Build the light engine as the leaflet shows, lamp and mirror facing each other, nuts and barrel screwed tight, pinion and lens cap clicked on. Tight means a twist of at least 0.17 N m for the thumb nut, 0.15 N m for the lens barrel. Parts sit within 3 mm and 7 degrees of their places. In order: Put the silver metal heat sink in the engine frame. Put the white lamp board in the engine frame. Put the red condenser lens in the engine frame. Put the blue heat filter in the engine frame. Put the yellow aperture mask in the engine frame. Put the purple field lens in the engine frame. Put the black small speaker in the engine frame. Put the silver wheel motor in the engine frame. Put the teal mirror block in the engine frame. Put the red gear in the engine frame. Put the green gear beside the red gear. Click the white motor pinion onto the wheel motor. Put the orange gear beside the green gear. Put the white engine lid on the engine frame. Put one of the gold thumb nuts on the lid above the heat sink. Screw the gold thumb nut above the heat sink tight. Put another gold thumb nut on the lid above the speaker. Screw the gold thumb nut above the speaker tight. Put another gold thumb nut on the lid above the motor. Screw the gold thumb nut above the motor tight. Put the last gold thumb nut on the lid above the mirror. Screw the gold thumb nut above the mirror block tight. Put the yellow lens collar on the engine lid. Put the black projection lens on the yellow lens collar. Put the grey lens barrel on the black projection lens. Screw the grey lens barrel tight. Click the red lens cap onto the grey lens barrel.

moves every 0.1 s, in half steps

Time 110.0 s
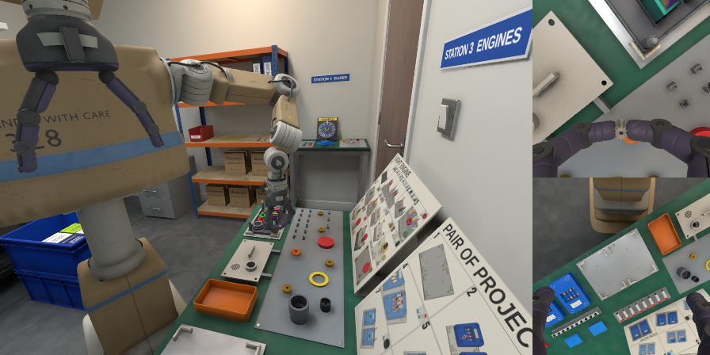C520 R448515329500600500576500565126t500426646i500574647e398445306 L508608422500600500580500560005t500511629i500489630e517504461

L473498619
L474496622
L473496619500500500500e456442549
L472496617e459446539
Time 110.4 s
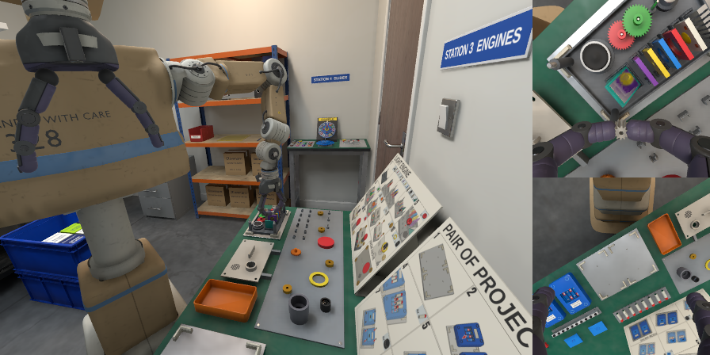C520 R448516329500600500576500565126t500426646i500574647e398445306 L503608447500600500580500560005t500511629i500489630e508490475

L473496616e461458530
L473496619
L474506609500502500500
L478520594
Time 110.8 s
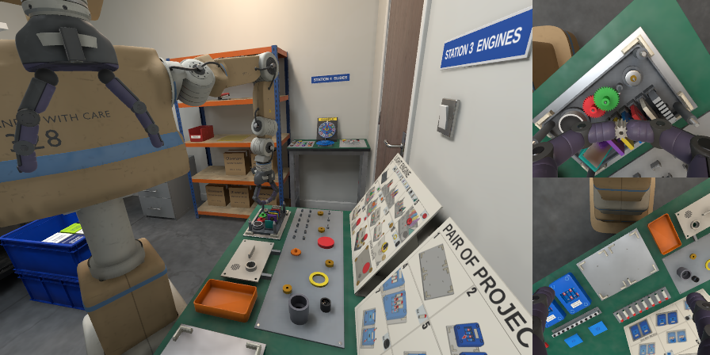C520 R448515329500600500576500565126t500426646i500574647e398445306 L498609471500600500580500560005t500511629i500489630e502483479

L484534565e524538484
L492542538e532550477
L494532513e524540481
Le512522489
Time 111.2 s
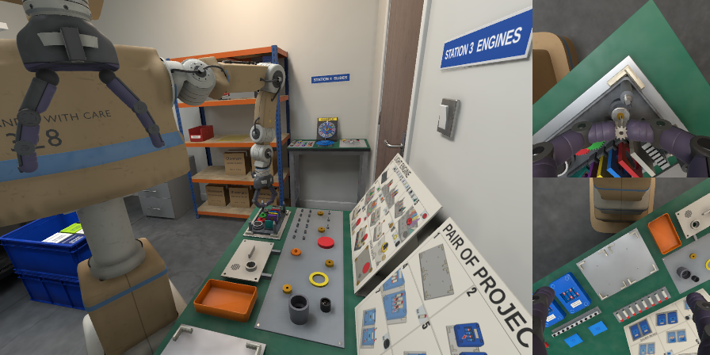C520 R448516329500600500576500565126t500426646i500574647e398445306 L496617478499600500580500559005t500511629i500489630e507491476

hold
L496498499
L497498500
L499500502
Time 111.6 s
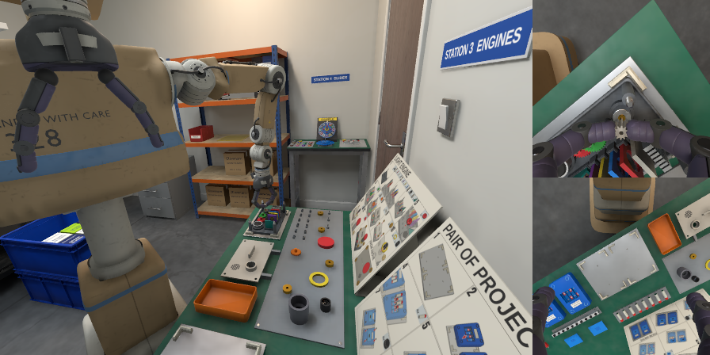C520 R448515329500600500576500565126t500426646i500574647e398445306 L496617478500600500580500560005t500511629i500489630e507492475

L500502500
L498504499
L497506500
L497508500
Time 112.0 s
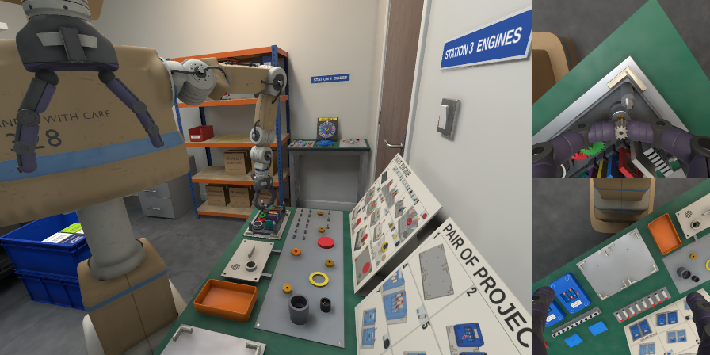C520 R448515329500600500576500565126t500426646i500574647e398445306 L496619478500600500580500560005t500511629i500489630e508493475

L497508500
L497508500
L497508500
L497506500
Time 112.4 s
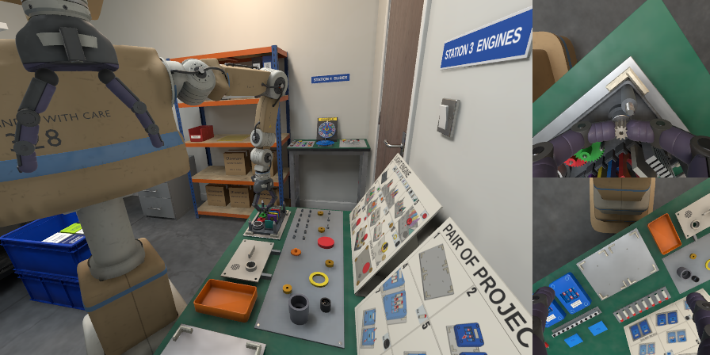C520 R448515329500600500576500565126t500426646i500574647e398445306 L496621478500600500580500560005t500511629i500489630e508496474

hold
L497496500
hold
hold
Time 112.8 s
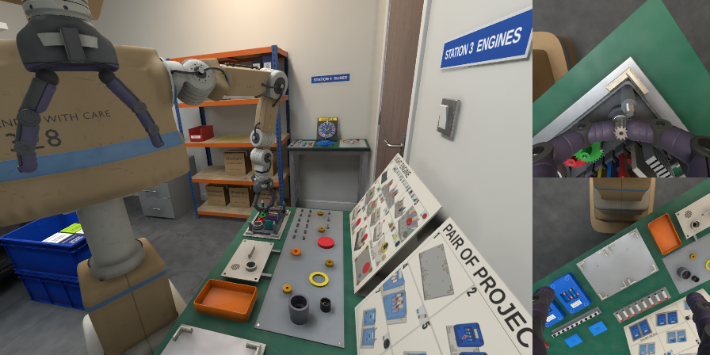C520 R448516329500600500576500565126t500426646i500574647e398445306 L496621478500600500580500560005t500511629i500489630e508496474

hold
hold
hold
L498494499
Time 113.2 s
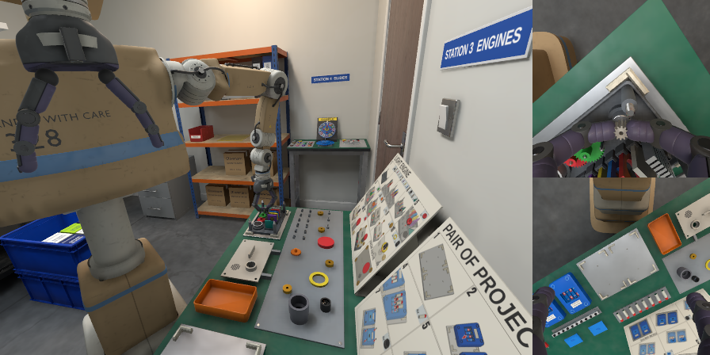C520 R448516329500600500576500565126t500426646i500574647e398445306 L496621478500600500580500560005t500511629i500489630e508496474

L498492499
L499492502
hold
hold
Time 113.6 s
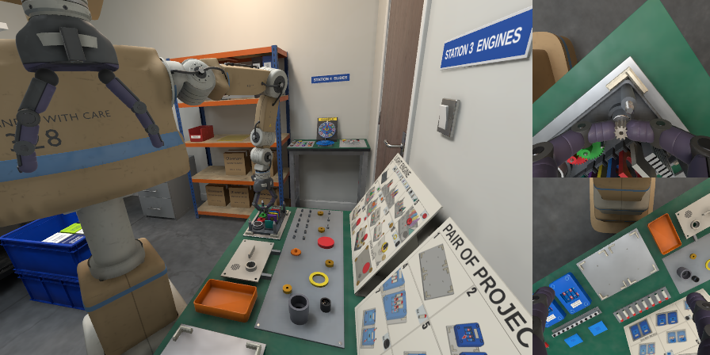C520 R448515329500600500576500565126t500426646i500574647e398445306 L496620478500600500580500560005t500511629i500489630e508495474

hold
hold
hold
L498498499
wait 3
L500500500
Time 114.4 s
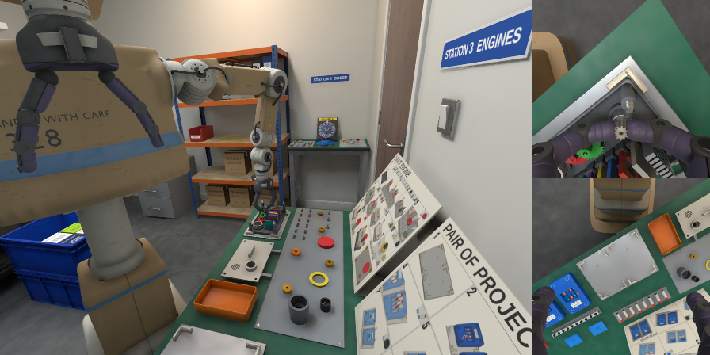C520 R448515329500600500576500565126t500426646i500574647e398445306 L496620478500600500580500560005t500511629i500489630e508495474

L498504499
hold
hold
hold
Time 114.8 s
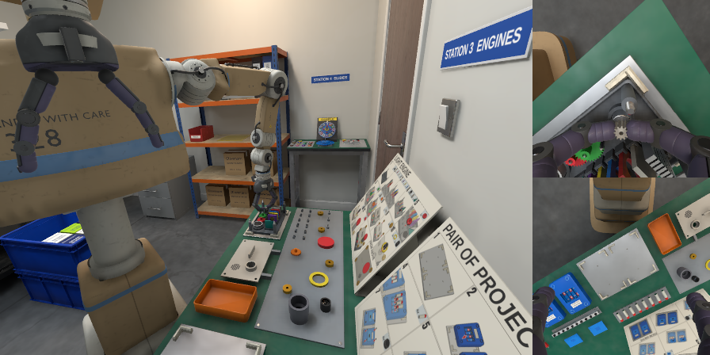C520 R448515329500600500576500565126t500426646i500574647e398445306 L497621478500600500580500560005t500511629i500489630e508495474

Lt500496498i500507497
Lt500500501i500501500
Lt500502500i500498500
Lt500504500i500496500
hold
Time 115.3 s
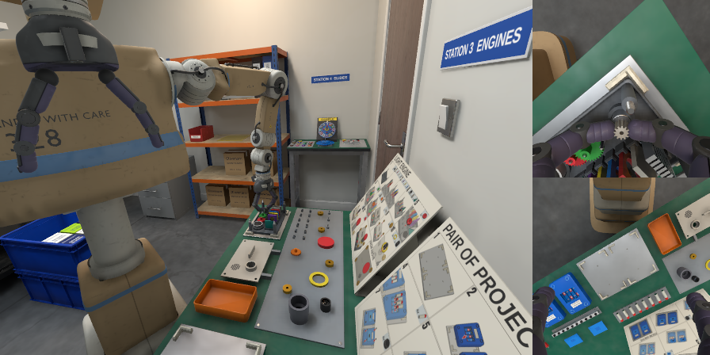C520 R448516329500600500576500565126t500426646i500574647e398445306 L497621478500600500580500560008t500513629i500488630e508496474

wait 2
Li500499500
hold
Lt500501501
L498486499
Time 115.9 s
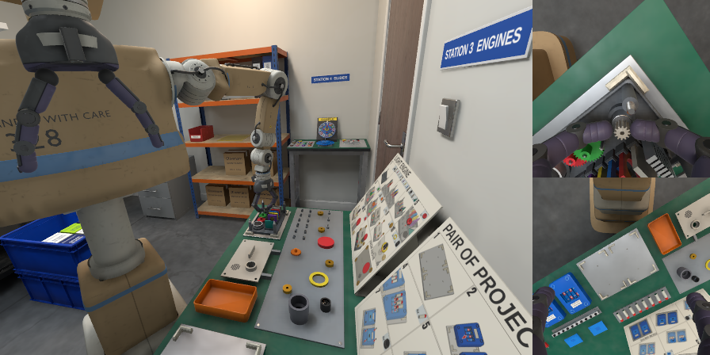C520 R448516329500600500576500565126t500426646i500574647e398445306 L497621478500600500580500559015t500516630i500485630e509496474

Re505500507 L500466494e497468503
L507452477
L515448448
L527458415498502499500
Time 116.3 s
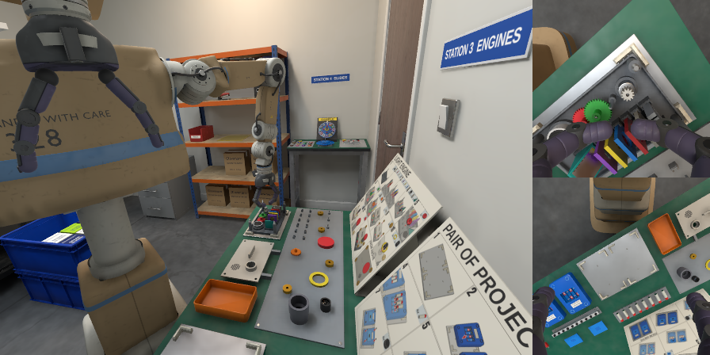C520 R448515329500600500576500565126t500426646i500574647e398445306 L499612470500600500580499559015t500517630i500485630e507487475

L532478399
L536494389
L537498385
L538498383500502500500
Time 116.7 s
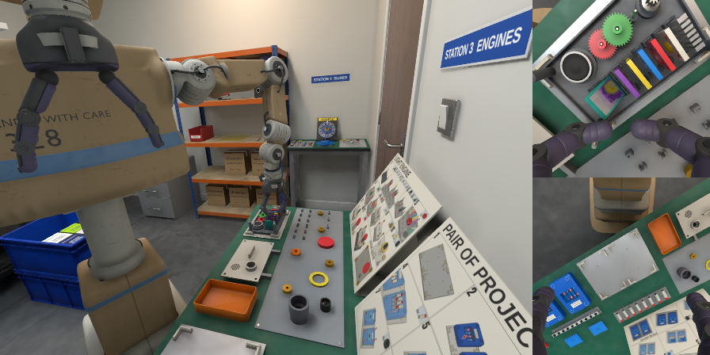C520 R448516329500600500576500565126t500426646i500574647e399445306 L508610447501600500581500559015t500517630i500485630e509489473

L537498385
L536496389500502500500
L537496385
L533506392
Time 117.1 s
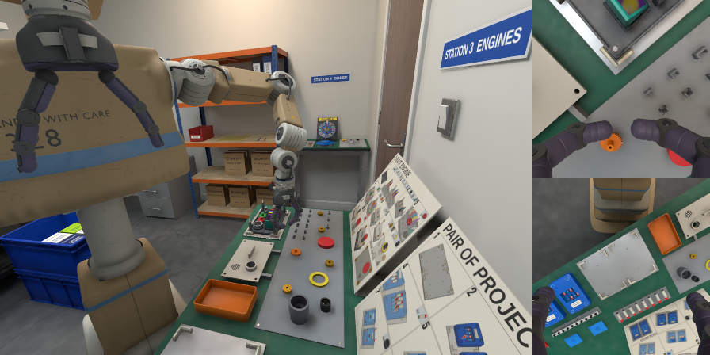C520 R448515329500600500576500565126t500426646i500574647e398445306 L516610423500600499582500558015t500517630i500485630e515501465

L529520404503502500500
L520532430
L511542459
L502534486
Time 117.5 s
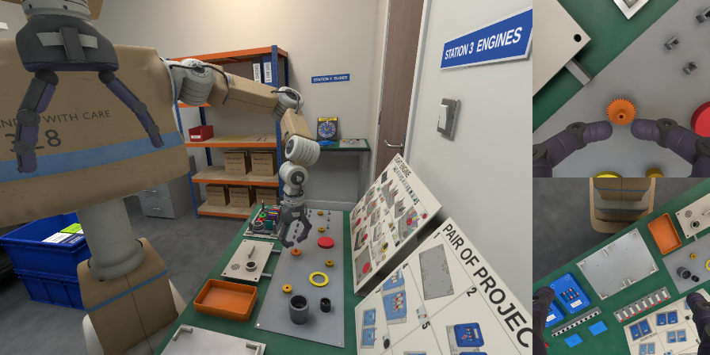C520 R448516329500600500576500565126t500426646i500574647e398445306 L520618410500600501582500557015t500517630i500485630e519514453

L497516497
L497502500498500499500
hold
hold
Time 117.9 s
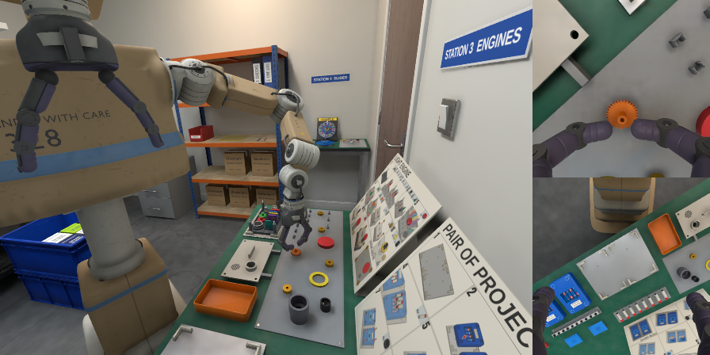C520 R448515329500600500576500565126t500426646i500574647e398445306 L520620410500600500582500557015t500517630i500485630e519515452

L497504500
L497512503e502504491
L497518503
L498516499
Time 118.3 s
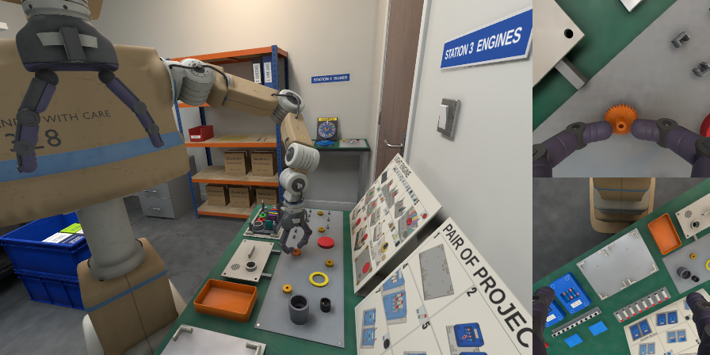C520 R448515329500600500576500565126t500426646i500574647e398445306 L520623410500600500582500557015t500517630i500485630e519516451

L497510500
hold
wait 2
Lt500495500i500505500
hold
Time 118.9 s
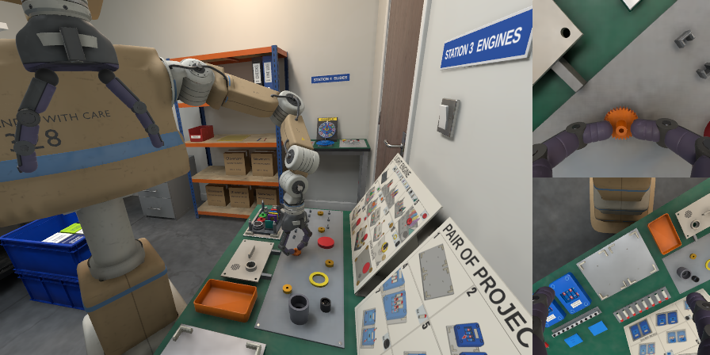C520 R448515329500600500576500565126t500426646i500574647e398445306 L520624410500600500582500557013t500516630i500485630e519517451

Lt500495500
Lt500496500i500505500
Lt500500499i500502499
Lt500499498i500505497
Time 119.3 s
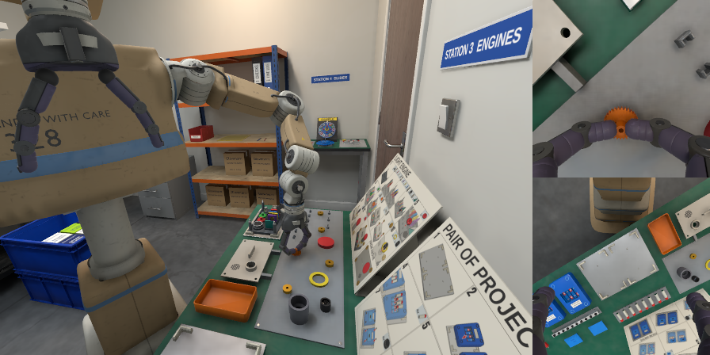C520 R448515329500600500576500565126t500426646i500574647e398445306 L520624410500600500582500557006t500512631i500489631e519517451

Lt500496496i500508494
hold
L497486500t500495497i500508496
L497464500t500495498
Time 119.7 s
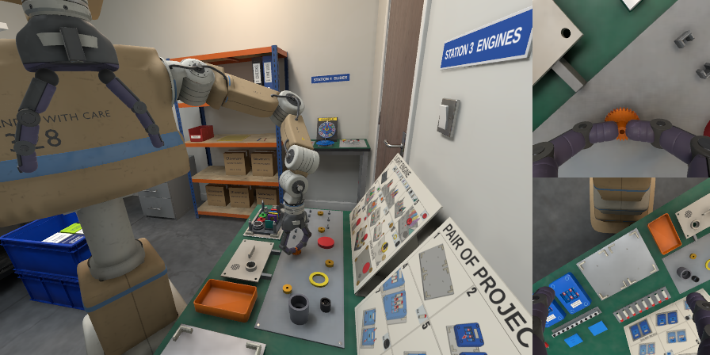C520 R448516329500600500576500565126t500426646i500574647e398445306 L520623410500600500582500557004t500511629i500490629e519516451

L494440508
L489422519
L478428544
L467450577
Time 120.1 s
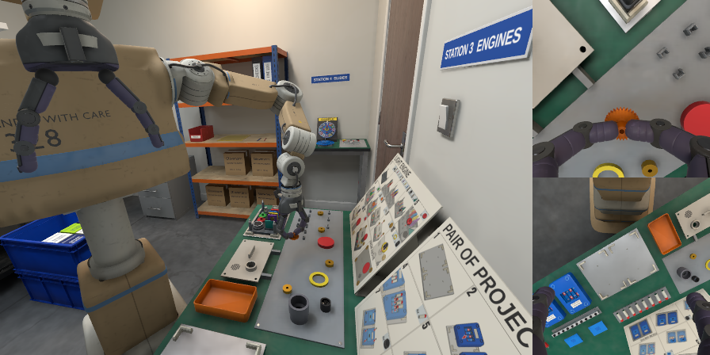C520 R448515329500600500576500565126t500426646i500574647e398445306 L518610415501600500582499557004t500511629i500490629e518507458

L458474600
L453488615
L452496613
L453498615
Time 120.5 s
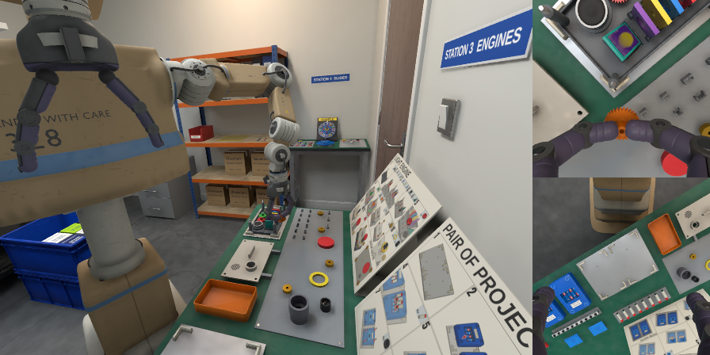C520 R448515330500600500576500565126t500426646i500574647e398445306 L509607437501600500582499557004t500511629i500490629e511493471

L452496616
L452496613e468454525
L455500609e477470518
L458506600
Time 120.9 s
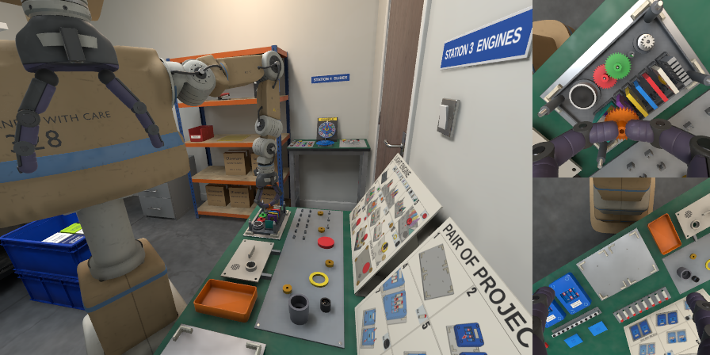C520 R448516329500600500576500565126t500426646i500574647e398445306 L500607460500600500582500557004t500511629i500491629e505483476

L467514579
L479528550
L488528524
hold
